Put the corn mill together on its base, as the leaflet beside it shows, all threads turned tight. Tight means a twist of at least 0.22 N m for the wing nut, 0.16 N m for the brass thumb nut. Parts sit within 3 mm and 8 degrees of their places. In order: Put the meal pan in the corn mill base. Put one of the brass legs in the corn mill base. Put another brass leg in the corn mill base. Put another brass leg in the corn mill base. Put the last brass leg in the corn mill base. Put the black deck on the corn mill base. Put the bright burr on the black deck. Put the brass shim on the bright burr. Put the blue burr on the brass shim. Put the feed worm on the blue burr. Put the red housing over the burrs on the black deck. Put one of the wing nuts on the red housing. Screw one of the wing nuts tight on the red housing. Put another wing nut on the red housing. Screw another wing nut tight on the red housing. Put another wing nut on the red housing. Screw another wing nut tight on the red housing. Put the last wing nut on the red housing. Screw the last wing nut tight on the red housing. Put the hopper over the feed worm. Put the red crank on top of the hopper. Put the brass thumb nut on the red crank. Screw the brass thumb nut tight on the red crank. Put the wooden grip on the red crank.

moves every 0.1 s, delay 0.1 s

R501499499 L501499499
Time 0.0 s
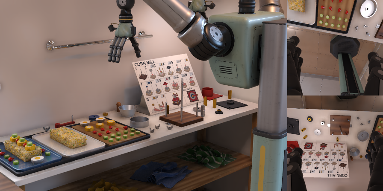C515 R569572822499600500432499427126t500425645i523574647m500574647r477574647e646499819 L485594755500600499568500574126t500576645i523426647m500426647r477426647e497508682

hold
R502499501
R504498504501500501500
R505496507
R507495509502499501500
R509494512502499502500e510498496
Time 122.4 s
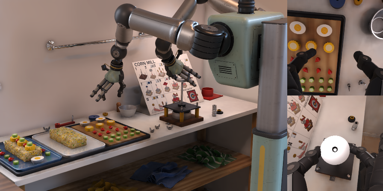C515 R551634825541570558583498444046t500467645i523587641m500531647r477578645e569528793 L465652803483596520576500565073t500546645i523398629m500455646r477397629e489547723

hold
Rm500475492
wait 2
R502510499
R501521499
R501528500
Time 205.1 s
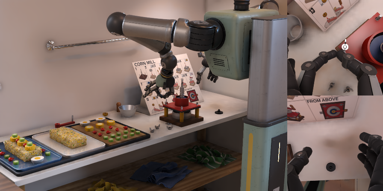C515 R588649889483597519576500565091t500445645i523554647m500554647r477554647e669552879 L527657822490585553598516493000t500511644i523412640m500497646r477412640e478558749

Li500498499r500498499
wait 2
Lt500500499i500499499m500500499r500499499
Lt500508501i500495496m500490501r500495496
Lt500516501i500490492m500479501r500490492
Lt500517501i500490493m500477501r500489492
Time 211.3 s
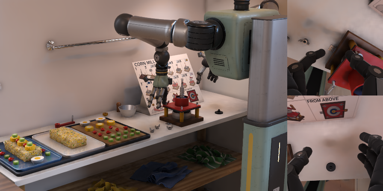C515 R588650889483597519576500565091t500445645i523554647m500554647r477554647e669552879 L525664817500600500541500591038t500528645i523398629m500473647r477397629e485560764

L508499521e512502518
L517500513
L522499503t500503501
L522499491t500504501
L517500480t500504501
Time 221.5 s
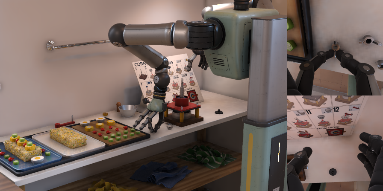C515 R577635902483597519576500565091t500445645i523554647m500554647r477554647e660546880 L516685778484598487575520563000t500510645i523398630m500493647r477398630e480570754

Lt500488494i500506505m500518491r500506505
Li500506505r500506505
Li500507505r500507505
Li500507504r500507504
hold
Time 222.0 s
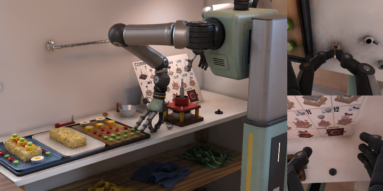C515 R577635902483597519576500565091t500445645i523554647m500554647r477554647e660546880 L516685778484598487575520563000t500509644i523408638m500493646r477408638e480570754

Li500506504r500506503
L502491500501499500500i500507504r500507504
Re498499500 L506477502501498500500e500483502
L513465507502493499500i500503501r500506503e502477504
L523460513504487498500i500502501e504475507
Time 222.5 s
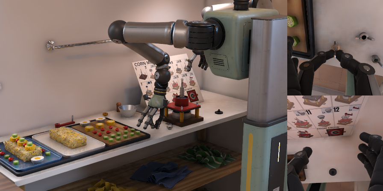C515 R577635902483597519576500565091t500445645i523554647m500554647r477554647e660545879 L518678779485598488573519566000t500509644i523419644m500493646r477418644e480566754

L530460518506483497500i500503501e508477511
L534463520506479497500e511471516
L537469522506477496500e515475520
L541477525506478495500e515487522
L542486525505480495500e515498524
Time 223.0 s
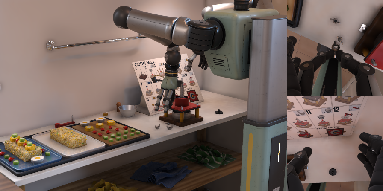C515 R577635902483597519576500565091t500445645i523554647m500554647r477554647e660545879 L536659791494600495544507589000t500509644i523422645m500493646r477421645e484552761

L538493523504483496500e516503525
L531497519503487497500e514504521
L522498513502493498500
L513500506501497499500
L506500502501498499500
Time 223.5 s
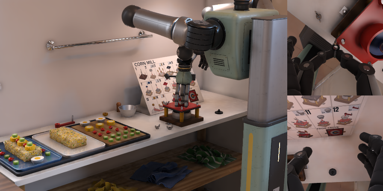C515 R577635902483597519576500565091t500445645i523554647m500554647r477554647e659545879 L553656802500600500522500598000t500509644i523422645m500493646r477421645e493552773

L501500500
hold
L500499499
hold
hold
L500502504495500502500
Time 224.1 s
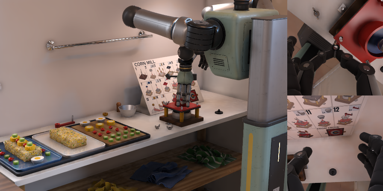C515 R577635902483597519576500565091t500445645i523554647m500554647r477554647e660545879 L554656803500600500521499598000t500509644i523422645m500493646r477421645e494553774

L500505509491500504500e520495521
L501507509491500503500e523493521
L501508506494500502500e518494515
L500508501e510501508
L499507499
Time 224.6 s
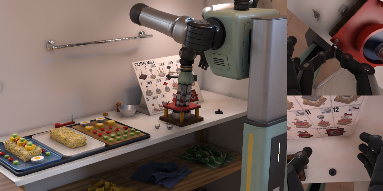C515 R577635902483597519576500565091t500445645i523554647m500554647r477554647e659545879 L554659806496599488520512597000t500509644i523422645m500493646r477421645e502550783

L499508498
L499507498500501500500
L500504499
hold
hold
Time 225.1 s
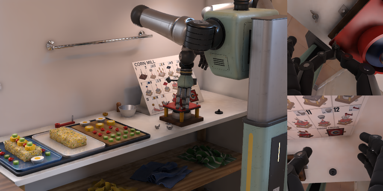C515 R577635902483597519576500565091t500445645i523554647m500554647r477554647e659545879 L553663806496599488521513597000t500509644i523422645m500493646r477421645e503553784

hold
Lt500491496m500514493r500501500
Lt500497499m500505498
Lt500501500m500499500r500499500
Lr500499500
Lt500501500
Lt500501500m500500499
Lt500503500m500498500
Lt500508500i500492496m500493500r500492496
Lt500510500i500486492m500489500r500486492
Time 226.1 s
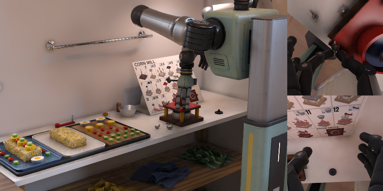C515 R577635902483597519576500565091t500445645i523554647m500554647r477554647e659545879 L554663806496599488521513597007t500513645i523420644m500489647r477420644e503553784

Lt500512500i500486492m500488500r500486492
L500500499t500516500i500487491m500488500r500487491
Lt500516500i500490493r500490492
Lt500516500i500492494r500493494
Lt500514500i500494495r500495495
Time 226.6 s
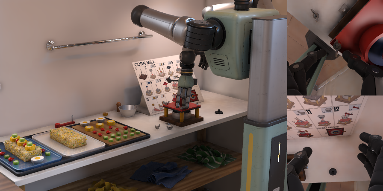C515 R577634902483597519576500565091t500445645i523554647m500554647r477554647e659545879 L554663805496599488522512597033t500525644i523402633m500474647r477402633e503553784

L498500503500499500500t500513500
L496501502502499499500t500512501
L494501501504499499500
L493501500505498498500
L493501499505498498500t500507501i500499500
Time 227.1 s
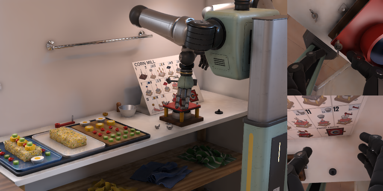C515 R577635902483597519576500565091t500445645i523554647m500554647r477554647e659545879 L554663805498600494522506597042t500533644i523398629m500473647r477398629e499553780

L497500497505498498500t500505501r500500501
L504499494504498498500t500503501
L510498489t500501501r500500501
L512497484501499499500t500494500
L508497481t500492500
